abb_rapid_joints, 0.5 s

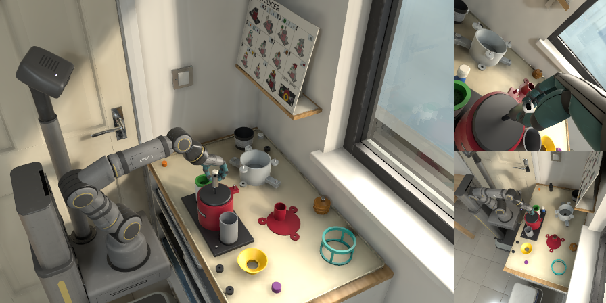R joints -21 -33 -20 117 -20 57 16, 375 -44 211, 2 1 -100, 98 -18 1, 14, tips 13 25 104, 18 53 106, 4 51 105. Torso joints 394. Base. Camera -72 -1032 1177, 35 70 -62, 89 -45 0
MoveAbsJ [-21.3,-32.5,-20.2,117.0,-19.8,57.0,16.4], vmax, fine, tool0;
g_MoveTo 14.4;
Set_thumb [12.8,24.9,104.4];
Set_index [17.7,52.8,105.9];
Set_middle [3.5,51.1,104.7];
Set_torso [394.2];
Set_base [0.0,0.0,0.0];

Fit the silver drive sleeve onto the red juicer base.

MoveAbsJ [-21.0,-34.2,-21.2,120.6,-19.0,53.5,16.6], vmax, fine, tool0;
g_MoveTo 0.5;
Set_thumb [14.7,41.3,99.0];
Set_index [16.8,40.4,101.5];
Set_middle [3.8,46.3,102.7];
Set_base [-0.1,0.0,0.0];
